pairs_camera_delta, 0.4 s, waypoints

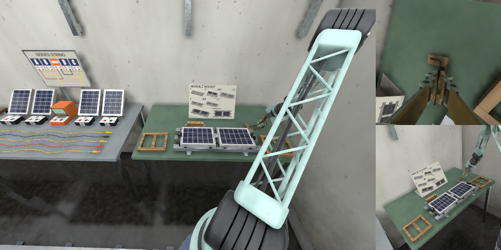R 602 -7 1155, -12 38 92, 23 91 -34, 5. Base. Camera 1605, 0 -76 -65

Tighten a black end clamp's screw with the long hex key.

position x=-19 y=-18 z=-44 rotation rx=+3.8 ry=-13.1 rz=-18.4 grip=-4 | base forward=+0 left=+0 turn_left=+0.0
